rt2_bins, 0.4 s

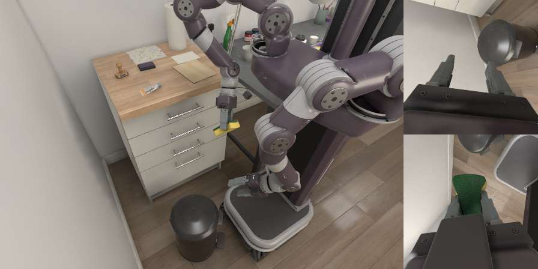R 233 -175 829, 33 44 -84, -77 -39 -50, 39. L 295 6 653, 55 -59 -60, -41 43 -80, 62. Camera 651 356 1455, -35 -61 -71, -86 51 -1

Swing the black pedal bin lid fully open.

0 128 128 110 128 128 128 156 128 128 110 128 128 128 87
